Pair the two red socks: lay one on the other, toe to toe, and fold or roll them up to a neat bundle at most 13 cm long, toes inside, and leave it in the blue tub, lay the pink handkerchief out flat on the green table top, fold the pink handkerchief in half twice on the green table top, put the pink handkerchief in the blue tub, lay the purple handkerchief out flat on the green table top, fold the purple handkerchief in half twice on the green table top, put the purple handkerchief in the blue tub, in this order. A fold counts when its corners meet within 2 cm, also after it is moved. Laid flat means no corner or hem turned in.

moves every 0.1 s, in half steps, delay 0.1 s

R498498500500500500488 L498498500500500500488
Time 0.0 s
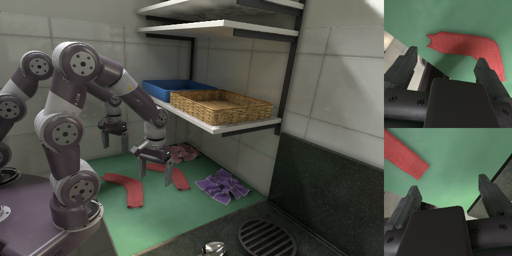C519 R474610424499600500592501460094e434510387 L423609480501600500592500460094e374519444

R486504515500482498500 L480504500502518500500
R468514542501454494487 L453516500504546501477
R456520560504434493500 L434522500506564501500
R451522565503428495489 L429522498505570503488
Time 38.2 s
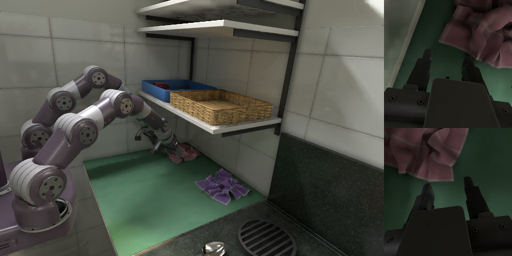C519 R485629517528583548587500450050e440546437 L462628546535587536572500431050e401532493

hold
hold
R500498498 L498498498
hold
R504504511502498498469 L512504511502500498469
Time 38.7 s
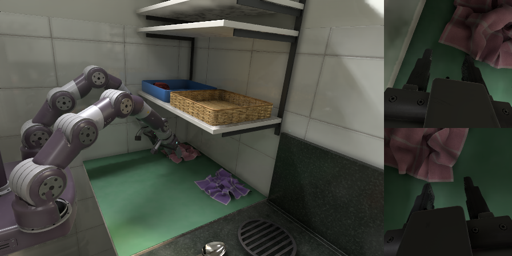C519 R486629517528583548587500450050e440546437 L462628545535587536572500431050e401532493

R511516533 L535516535505500495500
R516528547498498502461 L547526547506500493460
R517532545493500503500 L543530544505498495480
R512532529489500506500 L528530529
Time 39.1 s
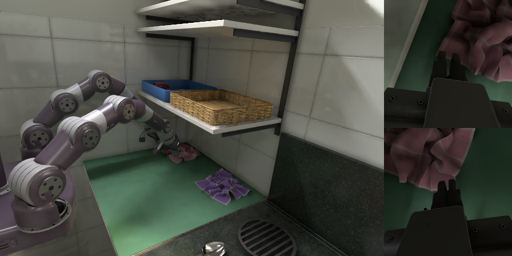C519 R488634524527584547587500451000e443557443 L469633553537585538572500431000e406541498

R504530511483500511500 L512528511500500500500
R500524498486500509500 L502522500498500502500
R499518496493500505500 L498516498
R499512496 L499512496
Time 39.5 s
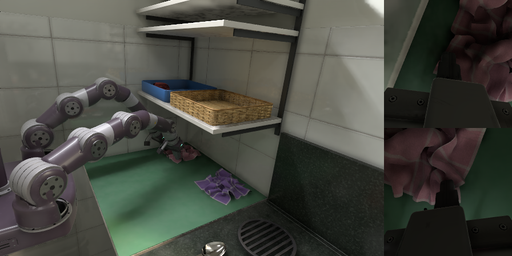C519 R489640527521590538587500451000e445570446 L472639556536585538573500431000e408546500

R500510498 L499514496
R492512488498500502500 L490516490497500503500
R479512473491500504500 L472518477492500508500
R463514455486498509500 L453518463487502513500
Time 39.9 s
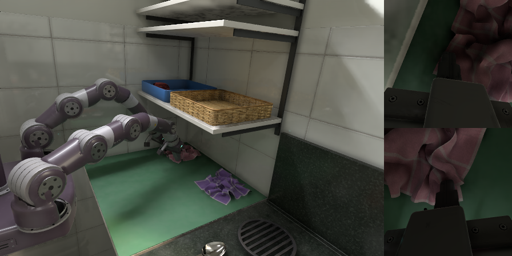C519 R488641527521590538587500451000e444568446 L472639555537585538573500431000e408545500

R450514440481496510500 L435518453484504517500
R441514432479496512500 L428518447482506518500
R440516429477498513500 L426518445481508520500
R440516429477498513500 L426518445481508522500
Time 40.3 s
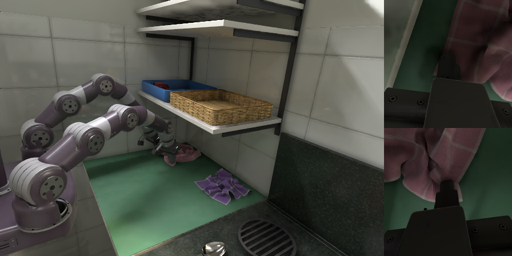C519 R479641516515595528588500453000e441556443 L461639547531591529570499429000e403539498

R440516427477496513500 L424518444481508522500
R439514425477496513500 L423518442481508522500
R439514425479496510500 L423518442481510522500
R440514427482496508500 L423518442481510522500
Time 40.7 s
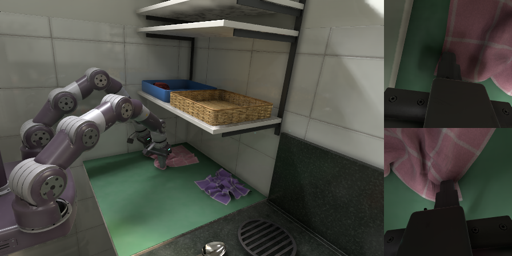C519 R468641502508598516589500455000e437548440 L447640538520596518566500425000e399533496

R440514427484494509500 L421516441483508521500
R440514427484494509500 L421516441483508521500
R441514425484496509500 L421516441483510523500
R441514425484496509500 L423516442485510521500
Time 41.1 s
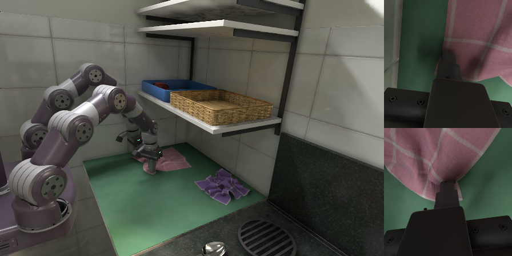C519 R458642489504600507591499458000e433540435 L433640528510599507561500420000e395529494

R440514427488494508500 L423514442488506516500
R440514427491492504500 L423514442492504510500
R440514427493492503500 L425512442
R440514427493492503500 L425512442495502505500
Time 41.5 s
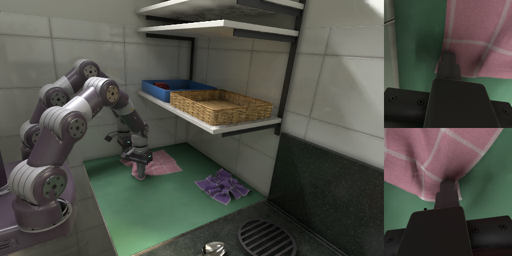C519 R447642477502600503593499462000e427533430 L420641518502600502557500418000e390525491

R440514427495492503500 L426512445
R441514425495492503500 L426512445
R439514425495492503500 L426510445497502503500
R450502438493494505500 L439500454
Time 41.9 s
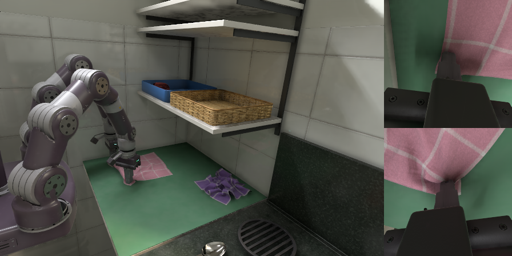C519 R437642464502600503595499468000e422527424 L407641509502600501556500417000e383520487

R472484461 L463480471
R498468491498492502510 L498464491499486504510
R517464508500482500507 L522464501500464502507
R528470514500472500509 L536472502500444502509
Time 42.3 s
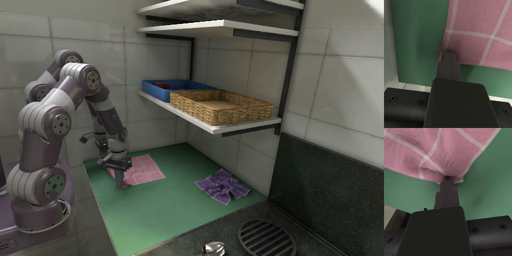C519 R433638459501600501596500473010e420523419 L401636504500600500562500421000e379517482

R531476517498466502500 L542478503500434502500
R533480518498462500505 L544480506500428500513
R535482518500462500500 L543480508500426498500
R535482518500462500505 L541482511500426500505
